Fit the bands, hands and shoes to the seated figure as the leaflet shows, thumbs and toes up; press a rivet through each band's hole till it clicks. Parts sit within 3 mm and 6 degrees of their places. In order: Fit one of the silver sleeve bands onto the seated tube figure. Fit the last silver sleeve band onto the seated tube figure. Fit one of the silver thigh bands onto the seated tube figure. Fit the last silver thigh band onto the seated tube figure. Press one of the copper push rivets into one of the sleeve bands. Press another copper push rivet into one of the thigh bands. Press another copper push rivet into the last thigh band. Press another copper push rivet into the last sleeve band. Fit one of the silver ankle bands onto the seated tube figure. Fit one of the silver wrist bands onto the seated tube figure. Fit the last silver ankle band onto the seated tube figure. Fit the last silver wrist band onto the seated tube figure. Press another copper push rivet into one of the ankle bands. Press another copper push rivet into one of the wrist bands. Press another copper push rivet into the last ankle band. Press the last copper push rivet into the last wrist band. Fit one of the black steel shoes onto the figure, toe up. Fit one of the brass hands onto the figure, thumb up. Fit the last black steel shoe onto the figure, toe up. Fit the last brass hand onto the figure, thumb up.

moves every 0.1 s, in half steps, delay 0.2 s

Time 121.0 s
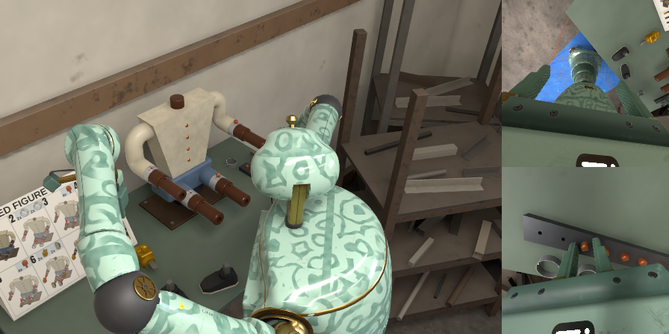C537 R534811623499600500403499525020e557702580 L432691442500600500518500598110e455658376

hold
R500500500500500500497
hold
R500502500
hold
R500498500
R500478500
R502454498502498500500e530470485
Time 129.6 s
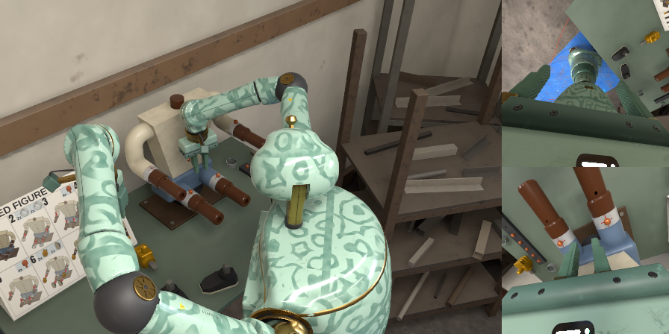C537 R467762589504600504412505453022e531685580 L432691442500600500518500598110e455658376

R587432562507562505503
R592438559505562509500
R596446559505562513500
R598462558504560515500
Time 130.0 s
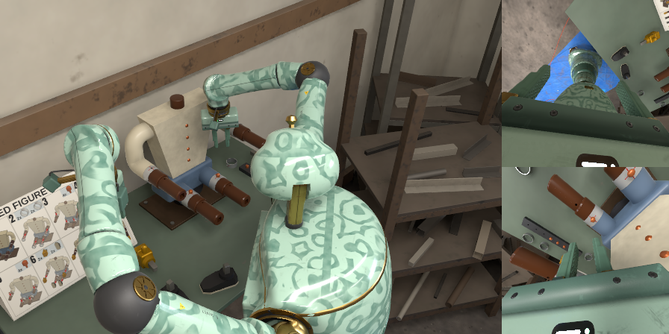C537 R483747602504600507400504496025e544673574 L432691442500600500518500598110e455658376

R600480556502560516500
R599506554496560516500
R595532553494558515500
R589560550492556513500
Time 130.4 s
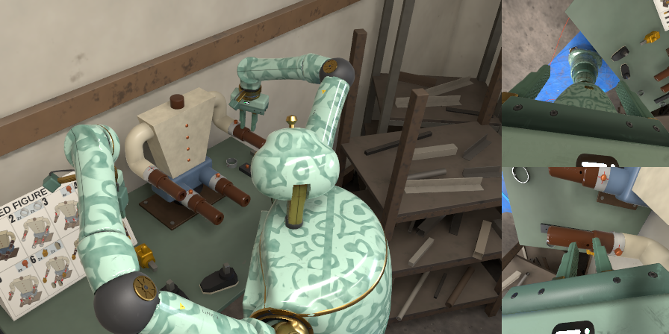C537 R504740614495600508409492540025e559666566 L432691442500600500518500598110e455658376

R581580546491556509500
R572594540491554505500
R563602533492550503500
R553612528492544499500e496556532
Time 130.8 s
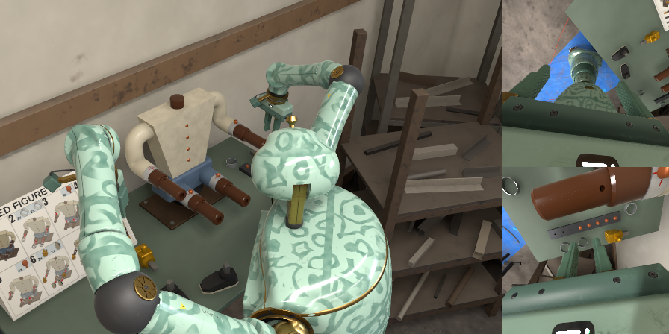C537 R522754625489599504434489574025e566671566 L432691442500600500518500598110e455658376

R540618521493540495500e492568535
R518624514495536493500e476568537
R499624506495530491500
R482610496497518490500
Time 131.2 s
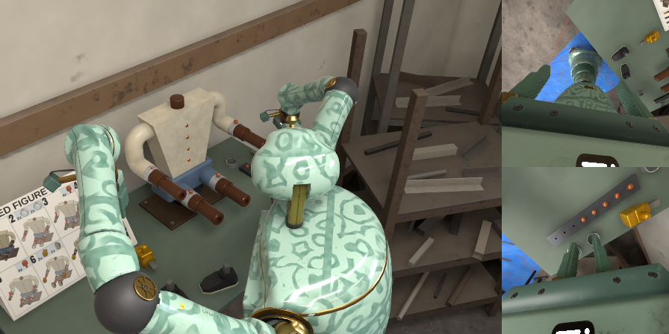C537 R532777631491600501462496592025e565684573 L432691442500600500518500598110e455658376

R473592489501510488500
R477568489
R485548492502500496500
R494526497
